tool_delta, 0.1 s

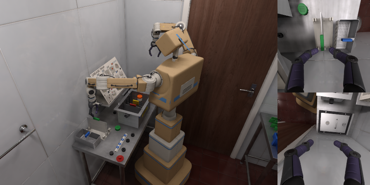R 163 666 1695, 0 100 0, -95 0 32, 55, tips 0 -36 146, 0 35 146. L -363 954 1124, 0 100 1, -38 1 -93, 28, tips 0 22 146, 0 -22 146. Base. Camera 1173, 0 55 84, 100 0 0

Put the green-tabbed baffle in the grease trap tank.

R500500500500500500501t500500500 L500498503500500500499t500500500i500500500 B500500500
